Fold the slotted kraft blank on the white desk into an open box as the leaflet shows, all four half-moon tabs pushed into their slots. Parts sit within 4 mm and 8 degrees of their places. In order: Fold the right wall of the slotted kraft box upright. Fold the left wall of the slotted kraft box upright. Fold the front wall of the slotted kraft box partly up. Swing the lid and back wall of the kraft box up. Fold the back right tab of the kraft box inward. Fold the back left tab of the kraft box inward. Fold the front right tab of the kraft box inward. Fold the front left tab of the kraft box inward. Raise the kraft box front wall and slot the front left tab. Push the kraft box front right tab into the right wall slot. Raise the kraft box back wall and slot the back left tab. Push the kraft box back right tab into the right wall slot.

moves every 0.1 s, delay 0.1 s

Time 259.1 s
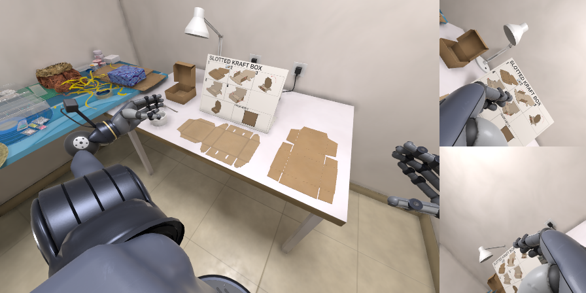C545 R578560293420495559559477578096t515488623i521606624m504606625r487607622l472604602e580627194 L451573366597494522521496402096t515512623i521394624m504394625r487393622l472396602e433630276 E544545

hold
R500497500 L500497500
R500490500e500491500 L500490500e500491500
R500482500e500482500 L500482500e500482500
R500477499e501478500 L500477499e499478501
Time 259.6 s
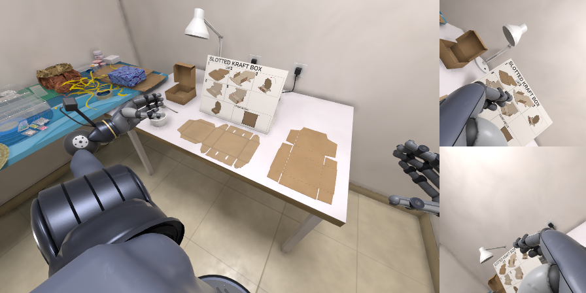C545 R578559293420494559559477578096t515488623i521606624m504606625r487607622l472604602e580628195 L451573366597494522521496402096t515512623i521394624m504394625r487393622l472396602e432631276 E544545

R500476499e503478501 L500476500e498479502
R500478500e501479501 L500478500e498479501
R500480501e499480500 L500480500e500480499
R500485500e496481498 L500485500e503481497
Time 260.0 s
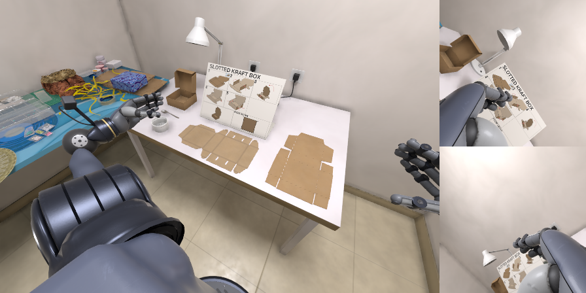C545 R578558293420495559559477578096t515488623i521606624m504606625r487607622l472604602e581627195 L452572366597494522521496402096t515512623i521394624m504394625r487393622l472396602e432630277 E544545

R500493500e496488497 L500493500e504488497
hold
R500500500 L500500500
hold
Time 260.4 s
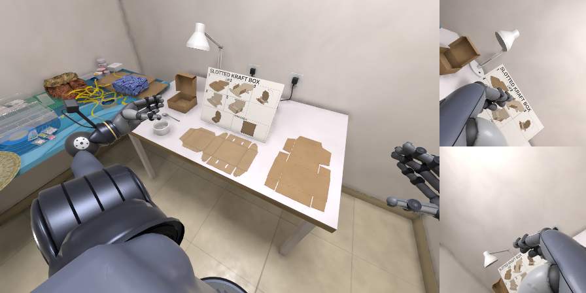C545 R578560293420495559559477578096t515488623i521606624m504606625r487607622l472604602e580627194 L452574366597494522521496402096t515512623i521394624m504394625r487393622l472396602e433630276 E544545

hold
hold
B498500505
B494500515
B489500527
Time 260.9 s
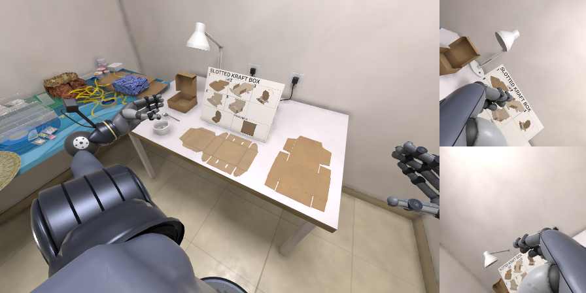C545 R578560293420494559559478578096t515488623i521606624m504606625r487607622l472604602e579627194 L451573366597494522521496402096t515512623i521394624m504394625r487393622l472396602e431630275 E544545

L497499499 B485499538
R498499500 B482499548
L498500499 B478499556
B475499563
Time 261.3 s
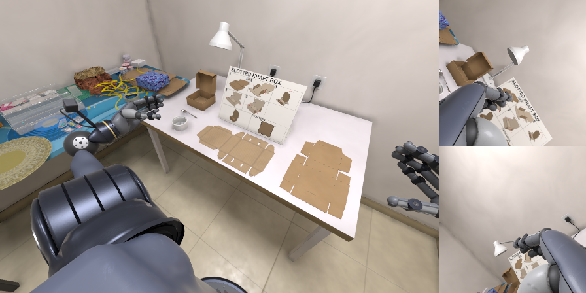C545 R578560293420495559559477578096t515488623i521606624m504606625r487607622l472604602e580627194 L451573366597494522521496402096t515512623i521394624m504394625r487393622l472396602e432629276 E544545

R499499499 B472498570
B471498575
B470498577
R500500500 B469498577
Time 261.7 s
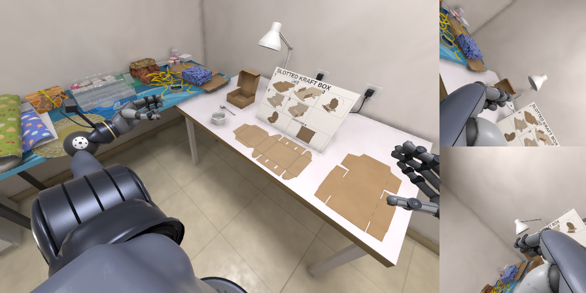C545 R578560293420495559559477578096t515488623i521606624m504606625r487607622l472604602e580627194 L451573366597494522521496402096t515512623i521394624m504394625r487393622l472396602e433629276 E544545

L500499499 B469498576
B471498574
B473498570
B475498563
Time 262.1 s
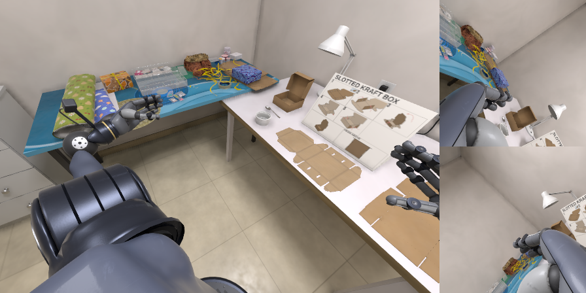C545 R578560294420495559559477578096t515488623i521606624m504606625r487607622l472604602e580627195 L451573366597494522521496402096t515512623i521394624m504394625r487393622l472396602e433629276 E544545

L502500500 B478499555
R501500499 B481499546
B485499537
L502500501 B489499526
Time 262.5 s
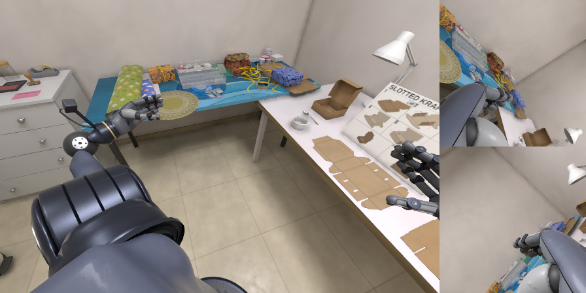C545 R578560293420495559559477577096t515488623i521606624m504606625r487607622l472604602e580627195 L451573366597494522521496402096t515512623i521394624m504394625r487393622l472396602e433629276 E544545

R502501500 B494499515
L503500501 B500500505
B508499498
R502500500 B518499494
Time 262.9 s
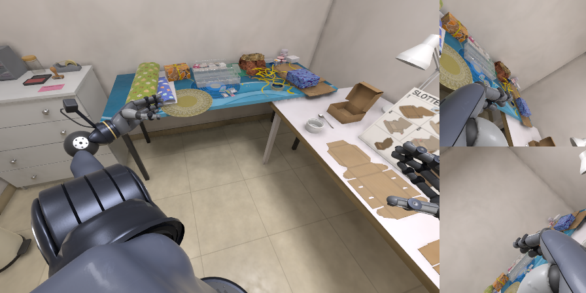C545 R578560293420495559559477577096t515488623i521606624m504606625r487607622l472604602e580627195 L452573366597494522521496402096t515512623i521394624m504394625r487393622l472396602e433630276 E544545

B528499493
B538499493
B547499491
B554499488
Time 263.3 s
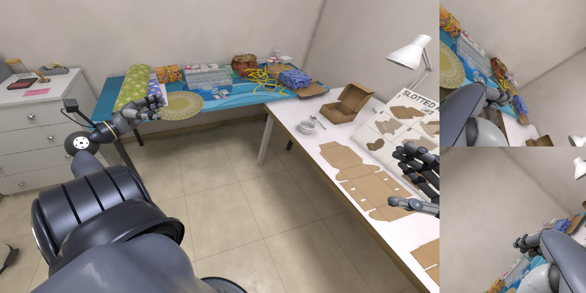C545 R578559293420495560559477577096t515488623i521606624m504606625r487607622l472604602e580627195 L452573366597494522521496402096t515512623i521394624m504394625r487393622l472396602e433630276 E544545

B559499485
B563499483
B566499482
B567499482
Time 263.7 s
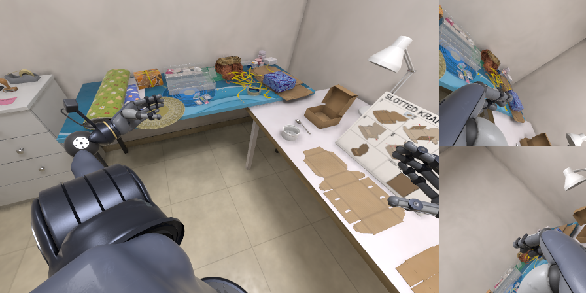C545 R578560293420495560559477577096t515488623i521606624m504606625r487607622l472604602e580627194 L452573366597494522521496402096t515512623i521394624m504394625r487393622l472396602e433630276 E544545

B566499482
R500500500 B563499482
B558499483
L499499499 B552499485
